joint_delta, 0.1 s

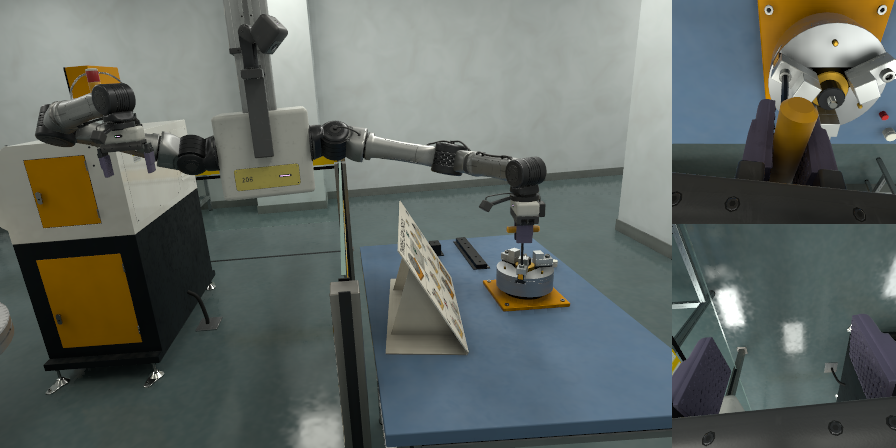R joints 145 67 -119 124 -61 98 -126, 364 -325 463, 0 0 -100, 0 -100 0, 94. L joints 49 70 -42 66 74 -92 -117, 482 665 199, 0 0 -100, -96 30 0, 17. Torso joints 406. Base. Camera 1543 86 628, -95 8 -30, 11 99 -9

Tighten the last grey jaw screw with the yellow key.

R500500500501499499500500 L513507474503513511206491 B500500500
